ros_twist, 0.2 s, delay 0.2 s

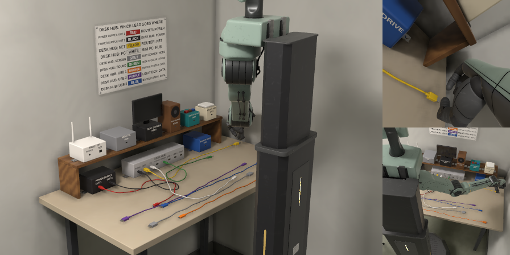R 488 -681 817, -10 -34 -94, 88 -47 7, 10, tips 22 35 129, 23 77 131, 8 52 90, -13 48 80. Base. Camera -889 1601 1760, 56 -76 -32, -80 -59 0

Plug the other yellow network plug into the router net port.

twist: {linear: {x: -0.006, y: -0.011, z: 0.003}, angular: {x: -0.38, y: 0.13, z: 0.49}}
gripper: {position: 0.010}
thumb: {thumb_x: 0.000, thumb_y: 0.000, thumb_z: 0.000}
index: {index_x: 0.000, index_y: 0.000, index_z: 0.000}
middle: {middle_x: 0.000, middle_y: 0.000, middle_z: 0.000}
ring: {ring_x: 0.000, ring_y: 0.000, ring_z: 0.000}
cmd_vel: {linear: {x: 0.000, y: 0.000}, angular: {z: 0.00}}
